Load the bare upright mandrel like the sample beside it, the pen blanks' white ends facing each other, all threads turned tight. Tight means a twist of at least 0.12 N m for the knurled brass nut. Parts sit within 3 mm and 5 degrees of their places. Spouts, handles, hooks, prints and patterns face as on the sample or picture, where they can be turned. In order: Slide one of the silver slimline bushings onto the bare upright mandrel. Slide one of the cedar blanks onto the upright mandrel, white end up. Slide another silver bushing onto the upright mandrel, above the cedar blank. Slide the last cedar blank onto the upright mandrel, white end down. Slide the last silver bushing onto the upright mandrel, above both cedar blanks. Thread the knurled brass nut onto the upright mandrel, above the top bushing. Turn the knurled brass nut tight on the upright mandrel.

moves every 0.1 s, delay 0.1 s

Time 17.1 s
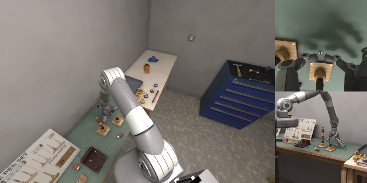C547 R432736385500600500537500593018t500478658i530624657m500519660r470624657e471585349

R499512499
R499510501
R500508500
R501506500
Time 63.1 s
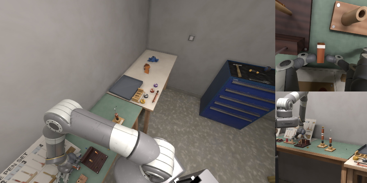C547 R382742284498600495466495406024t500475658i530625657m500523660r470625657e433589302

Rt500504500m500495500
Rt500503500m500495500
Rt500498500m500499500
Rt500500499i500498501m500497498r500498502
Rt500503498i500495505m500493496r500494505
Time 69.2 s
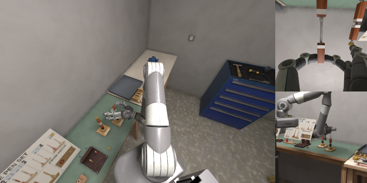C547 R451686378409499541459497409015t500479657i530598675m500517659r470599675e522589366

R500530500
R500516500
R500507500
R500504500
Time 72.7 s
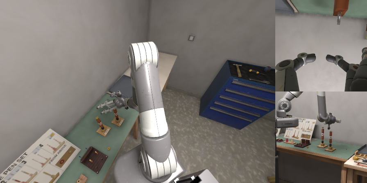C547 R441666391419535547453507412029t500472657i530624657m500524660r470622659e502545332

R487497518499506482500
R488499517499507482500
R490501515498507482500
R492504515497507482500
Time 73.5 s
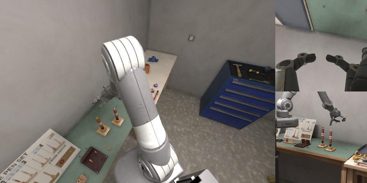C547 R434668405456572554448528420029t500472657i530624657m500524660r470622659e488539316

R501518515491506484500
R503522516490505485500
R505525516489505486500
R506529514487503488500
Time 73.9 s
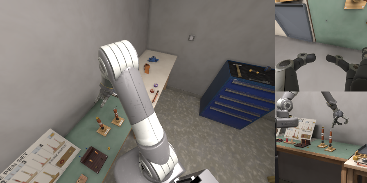C547 R435677412479586546448530420029t500472657i530624657m500524660r470622659e487546327

R507532513485502490500
R508536513485501491500
R508540511485499493500
R508545509485498495500
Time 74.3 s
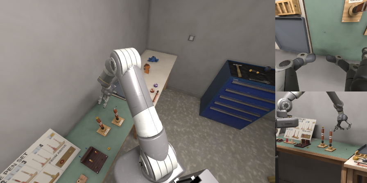C547 R438692417494596526450519415029t500472657i530624657m500524660r470622659e489562345

R509547509486498496500
R508550507489498497500
R506551505491498498500
R504550503494499499500
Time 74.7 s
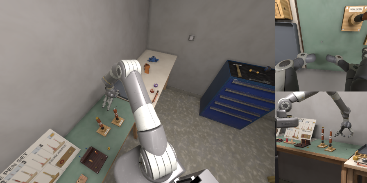C547 R441714420499600506454505411029t500472657i530624657m500524660r470622659e490584359

R503547503496499499500
R502541502
R500531501
R500517500
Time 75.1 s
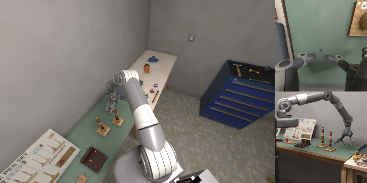C547 R443733421501600500455500411029t500472657i530624657m500524660r470622659e488600363

R501506499
R500501500500500501500
R500500500
R500500500500500500500
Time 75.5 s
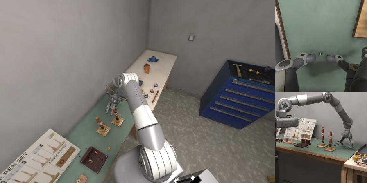C547 R443737421500600500455500411029t500472657i530624657m500524660r470622659e488601364

R500502500t500505500m500495500r500503498
R499508499
R499512498
R499512499t500501500m500499499r500501499
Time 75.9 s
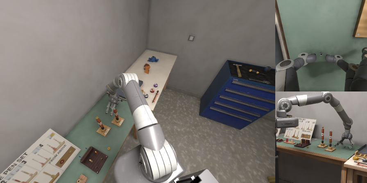C547 R442739421500600500455500411021t500476657i530624657m500521660r470624658e487603364

R500509500t500502499i500496503m500496498r500496503
R500507500t500498500i500501500m500499500r500501500
R500504500t500501499i500498502m500496499r500498502
Rt500501501i500502499m500502502r500503498
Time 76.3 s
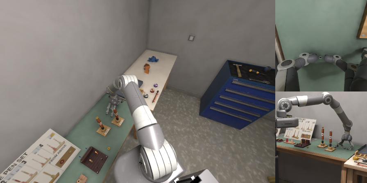C547 R442743421500600500455500411018t500477657i530624658m500518659r470623658e487606364

hold
hold
hold
Rt500505500m500495500
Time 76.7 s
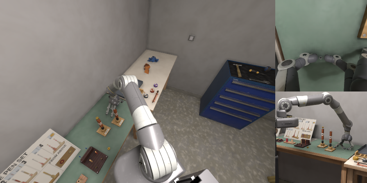C547 R442743421500600500455500411018t500478658i530625657m500519660r470625657e487606364

hold
hold
R500501500t500504500m500495500
Rm500496500
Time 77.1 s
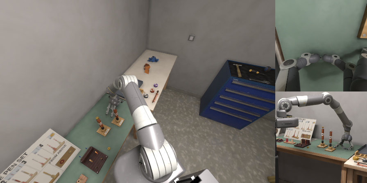C547 R442743421500600500455500411008t500483658i530625657m500514660r470625657e487606364

Rt500503500m500496500
Rt500499500m500499500
Rt500500499i500497502m500499499r500497503
R500499500t500501499i500496504m500497499r500495504
R500493500i500496504r500495504
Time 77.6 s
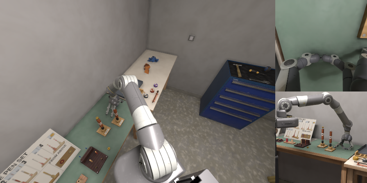C547 R442743421500600500455500411006t500483657i530623659m500512660r470624658e487606364

R500484499i500493505r500496503
R500475497i500496503m500498499r500494504
R501465493i500499501r500494505
R501455488499500500500
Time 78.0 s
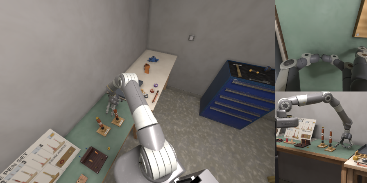C547 R442734420500600500455500411005t500483658i530613667m500512660r470617663e488596362

R501449482498500500500
R501450476497500500500
R502453472498499500500r500500499
R504455469498498500500
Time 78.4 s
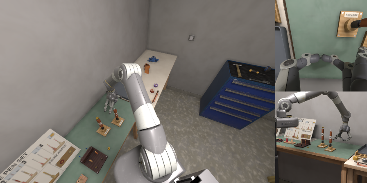C547 R443713411499600499455498410005t500483658i530618663m500511660r470614666e493575355

R506456466498496500500
R509458465499493500500r500500501
R511460463500491499500
R514463461501490499500e512460466
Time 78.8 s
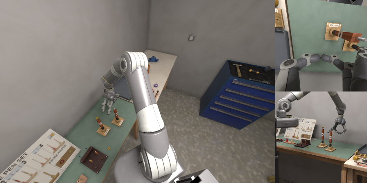C547 R446694396499600499463498407005t500483658i530618663m500511660r470615665e499556343

R513470462501489499500r500502498
R512479466500491499500
R510488474499493499500
R507497483499495500500
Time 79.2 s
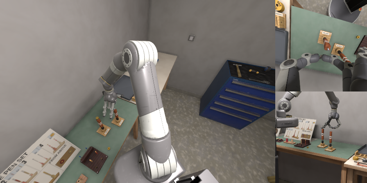C547 R451682381500600501477501403005t500483658i530618663m500511660r470613667e504544331

R503501490
R501501495
hold
hold
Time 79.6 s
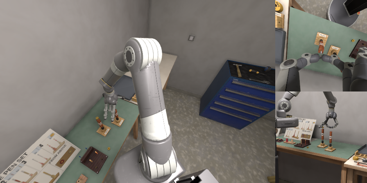C547 R453682377500600500480500402005t500483658i530618663m500511660r470612668e505543330

hold
R500504500
R500508500
R500507500
R500505500
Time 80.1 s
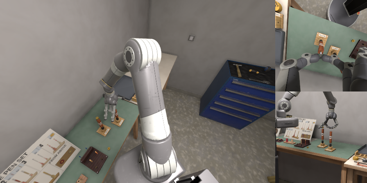C547 R453684377500600500480500402005t500483658i530618663m500511660r470612668e504544331

R500504500
R500504500
R500505500
R500506500
